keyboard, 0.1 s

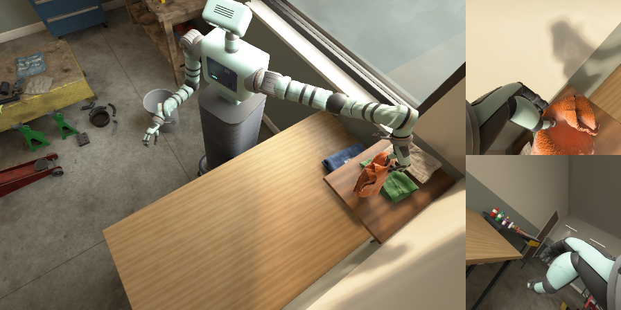R -414 1169 706, -14 78 -61, -50 -59 -64, 42, tips 13 12 105, 18 67 105, 4 67 105. L 597 803 399, 0 100 2, -51 -2 86, 7, tips 13 -24 106, 18 -51 108, 4 -38 98. Base. Camera 1342, 2 88 48, 100 -3 0

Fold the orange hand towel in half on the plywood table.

L> a4 f1 w6 i1 x7
